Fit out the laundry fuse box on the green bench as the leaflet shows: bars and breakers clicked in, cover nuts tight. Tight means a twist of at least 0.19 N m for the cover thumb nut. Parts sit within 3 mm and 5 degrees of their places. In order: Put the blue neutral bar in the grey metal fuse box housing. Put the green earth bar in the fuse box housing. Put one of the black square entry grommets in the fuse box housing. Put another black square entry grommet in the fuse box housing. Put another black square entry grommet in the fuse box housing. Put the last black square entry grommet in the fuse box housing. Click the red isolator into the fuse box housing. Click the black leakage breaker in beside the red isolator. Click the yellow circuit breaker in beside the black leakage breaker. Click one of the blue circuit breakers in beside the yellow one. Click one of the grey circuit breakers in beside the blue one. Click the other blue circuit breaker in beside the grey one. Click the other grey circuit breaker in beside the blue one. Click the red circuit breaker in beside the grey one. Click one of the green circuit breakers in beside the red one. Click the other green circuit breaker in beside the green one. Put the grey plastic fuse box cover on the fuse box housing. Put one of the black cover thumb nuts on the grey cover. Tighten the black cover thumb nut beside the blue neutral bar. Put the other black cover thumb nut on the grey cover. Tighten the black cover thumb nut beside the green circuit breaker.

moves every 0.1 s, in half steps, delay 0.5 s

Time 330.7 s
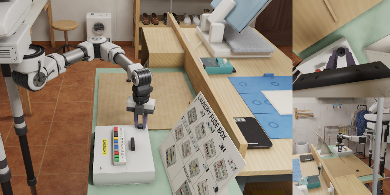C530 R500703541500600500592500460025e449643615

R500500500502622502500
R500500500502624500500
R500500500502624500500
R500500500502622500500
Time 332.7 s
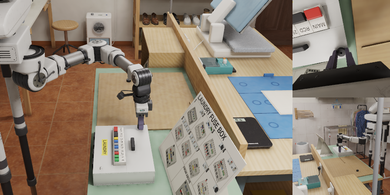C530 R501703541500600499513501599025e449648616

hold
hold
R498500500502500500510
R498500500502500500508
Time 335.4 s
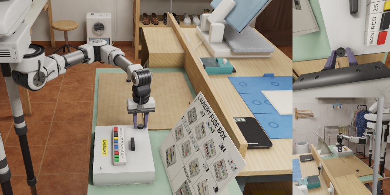C530 R500703541500600500408500460033e449647616

R500498500498378500500e500502500
R502496500500378500500
R500502500500376500500
R500502500500376500500
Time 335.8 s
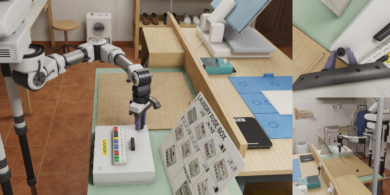C530 R500703541500600500473500404033e449645616

R500500500498378500500
R500500500498378498500e498502502
R500500500500378500500
R500500500500404500500
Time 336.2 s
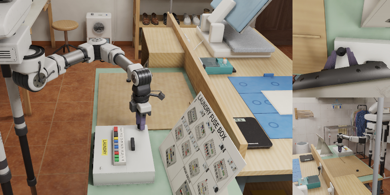C530 R500703541500600500557500418033e449645615

R500502500500450500500
hold
hold
hold
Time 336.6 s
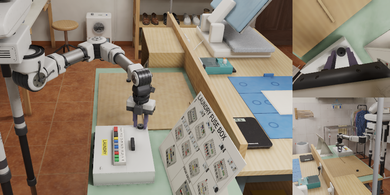C530 R500703541500600500600500493033e449644615

R500500500500500500467
hold
hold
hold
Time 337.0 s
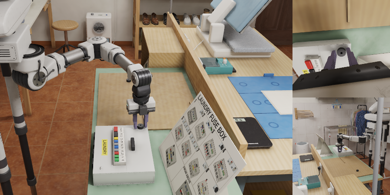C530 R500703541500600500597500526033e449644615

hold
hold
R498500500500526500500
R498500500500574500500
R498500500500610502500
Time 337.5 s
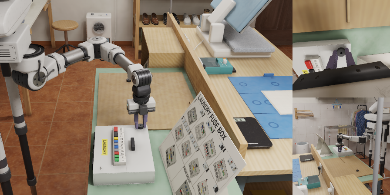C530 R500703541500600500597500526023e449644615

R498500500502622502500
R498500500502624500500
R498500500502624500500e502506498
R498500500502624500500
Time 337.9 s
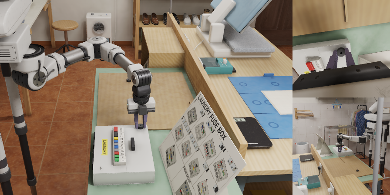C530 R500703541500600500600500503023e449644616

R498500500502624500500
R498500500502622500500
R498500500502622500500e502504498
R500500500504624500500
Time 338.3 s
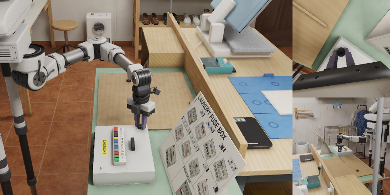C530 R500703541500600500566500425023e448644616

R500500500504624500500
R500500500502624500500
R498500500502622500500e502504498
R498500500502622500500
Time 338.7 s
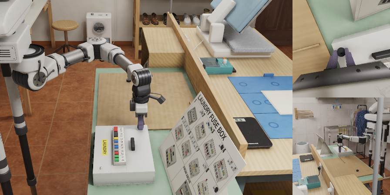C530 R500703541500600499484499401023e448645616

R498500498504624500500
R498500498504624500500
R498500498502624500500
R498500498502622500500
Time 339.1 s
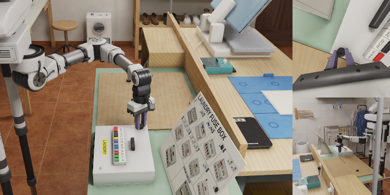C530 R500703541500600499413500450023e448646616

R498500500502622500500
R498500498502624500500e502508500
R498500498502624500500
R498500498502624500500
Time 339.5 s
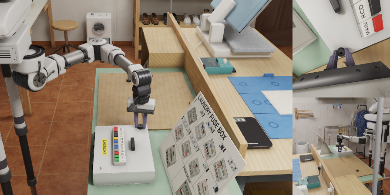C530 R500703541500600500407500536023e449646616

R498500500502622502500
R498500500502622502500e504506498
R498500500504624500500
R498500500502598500500
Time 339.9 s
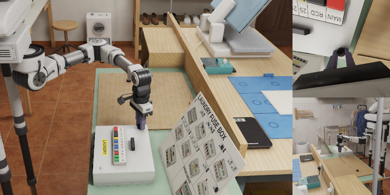C530 R501703541500600500469501595023e448647616

R498500500502550500500
hold
hold
R498498500502500500510
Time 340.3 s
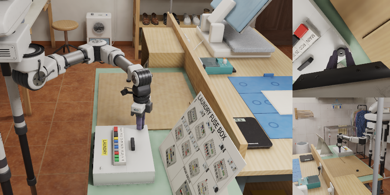C530 R501703541500600499544501590023e448647616

hold
hold
hold
R500500500502490500500
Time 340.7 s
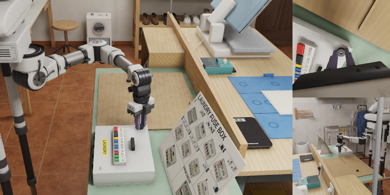C530 R500703541500600499571501570023e448647616

R500502500500452500500
R500500500498410500500
R500500500498388500500
R500500500500384500500e502504500
R500500500500384500500
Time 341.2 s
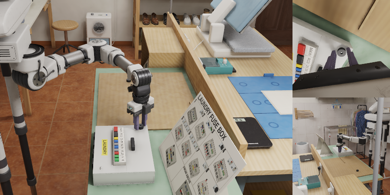C530 R500703541500600500571500570033e449647615

R500500500498384500500
R500500500498384500500
R500500500500384500500
R502500500500384500500
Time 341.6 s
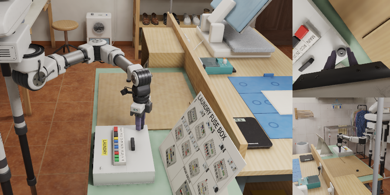C530 R500703541500600500515500599033e449647615

R500500500498384498500
R500500500498384498500e498506502
R500500500498384500500
R500500500498384500500
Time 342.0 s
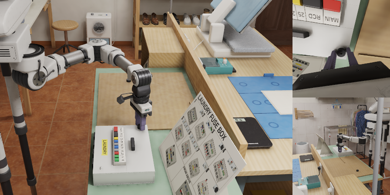C530 R500703541500600500437500578033e449646615

R500500500500384500500
R500500500500384500500
R500500500498384500500
R500500500498384500500
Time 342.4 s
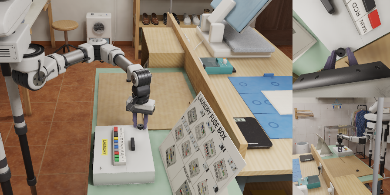C530 R500703541500600500400500505033e449647616

R500500500500384500500e500498500
R500500500500384500500
R500500500500392498500
R500498500500430498500
